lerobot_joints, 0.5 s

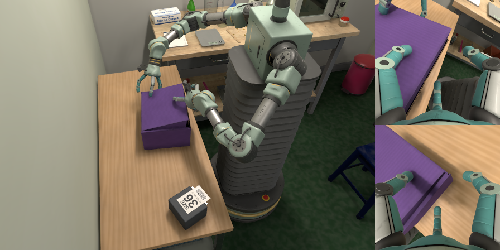R joints 65 41 -80 86 -109 55 -70, 598 -143 961, 29 52 -80, 14 -85 -50, 109, tips 0 -62 147, 55 32 147, -54 32 146. L joints 47 41 -71 124 -134 49 -56, 408 -16 1006, 19 -80 -57, -54 -57 62, 111, tips 0 63 146, 56 -31 147, -54 -32 147. Torso joints 493. Base. Camera 563 1060 1941, -10 -68 -72, -99 15 -1
{"right_j1.pos": 65.5, "right_j2.pos": 41.5, "right_j3.pos": -80.3, "right_j4.pos": 85.8, "right_j5.pos": -108.7, "right_j6.pos": 55.2, "right_j7.pos": -70.0, "right_grip.pos": 77, "right_thumb_x.pos": 0.0, "right_thumb_y.pos": -61.9, "right_thumb_z.pos": 146.7, "right_index_x.pos": 54.6, "right_index_y.pos": 31.6, "right_index_z.pos": 146.9, "right_middle_x.pos": -54.5, "right_middle_y.pos": 31.5, "right_middle_z.pos": 146.4, "left_j1.pos": 46.6, "left_j2.pos": 40.7, "left_j3.pos": -71.1, "left_j4.pos": 123.5, "left_j5.pos": -134.4, "left_j6.pos": 49.2, "left_j7.pos": -55.9, "left_grip.pos": 78, "left_thumb_x.pos": 0.0, "left_thumb_y.pos": 63.3, "left_thumb_z.pos": 146.4, "left_index_x.pos": 56.3, "left_index_y.pos": -30.6, "left_index_z.pos": 146.6, "left_middle_x.pos": -53.8, "left_middle_y.pos": -31.8, "left_middle_z.pos": 147.0, "t1.pos": 493.3, "forward.pos": 0.0, "left.pos": 0.0, "turn_left.pos": 0.0}

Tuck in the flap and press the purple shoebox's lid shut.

{"right_j1.pos": 69.3, "right_j2.pos": 46.0, "right_j3.pos": -79.8, "right_j4.pos": 90.6, "right_j5.pos": -107.6, "right_j6.pos": 59.4, "right_j7.pos": -70.6, "right_grip.pos": 77, "right_thumb_x.pos": 0.0, "right_thumb_y.pos": -62.4, "right_thumb_z.pos": 146.8, "right_index_x.pos": 54.3, "right_index_y.pos": 31.5, "right_index_z.pos": 146.9, "right_middle_x.pos": -54.6, "right_middle_y.pos": 31.7, "right_middle_z.pos": 146.4, "left_j1.pos": 42.5, "left_j2.pos": 40.4, "left_j3.pos": -72.4, "left_j4.pos": 120.0, "left_j5.pos": -134.9, "left_j6.pos": 44.9, "left_j7.pos": -58.4, "left_grip.pos": 77, "left_thumb_x.pos": 0.0, "left_thumb_y.pos": 63.1, "left_thumb_z.pos": 146.4, "left_index_x.pos": 53.5, "left_index_y.pos": -32.2, "left_index_z.pos": 146.5, "left_middle_x.pos": -54.5, "left_middle_y.pos": -32.0, "left_middle_z.pos": 146.9, "t1.pos": 493.3, "forward.pos": 0.1, "left.pos": 0.1, "turn_left.pos": 0.0}
